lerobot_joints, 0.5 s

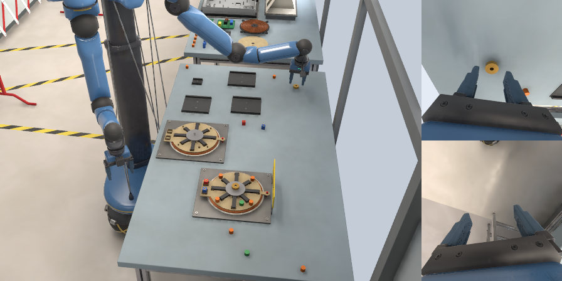R joints 9 11 101 0 -112 -4, 489 -282 821, 0 0 -100, 8 100 0, 86. L joints 53 44 62 -12 -107 82, 395 712 904, -18 10 -98, -66 -75 4, 51. Torso joints 642. Base. Camera 1871 -633 2174, -66 38 -65, 50 87 0
{"right_j1.pos": 9.1, "right_j2.pos": 11.2, "right_j3.pos": 101.2, "right_j4.pos": -0.2, "right_j5.pos": -112.4, "right_j6.pos": -4.3, "right_grip.pos": 92, "left_j1.pos": 53.2, "left_j2.pos": 43.7, "left_j3.pos": 62.4, "left_j4.pos": -12.2, "left_j5.pos": -107.3, "left_j6.pos": 81.5, "left_grip.pos": 54, "t1.pos": 642.3, "forward.pos": 0.0, "left.pos": 0.0, "turn_left.pos": 0.0}

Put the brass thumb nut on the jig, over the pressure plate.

{"right_j1.pos": 9.0, "right_j2.pos": 11.2, "right_j3.pos": 101.2, "right_j4.pos": -0.2, "right_j5.pos": -112.4, "right_j6.pos": -4.3, "right_grip.pos": 92, "left_j1.pos": 57.7, "left_j2.pos": 42.6, "left_j3.pos": 64.7, "left_j4.pos": -0.1, "left_j5.pos": -107.0, "left_j6.pos": 73.1, "left_grip.pos": 54, "t1.pos": 642.4, "forward.pos": 0.2, "left.pos": 0.1, "turn_left.pos": 0.0}
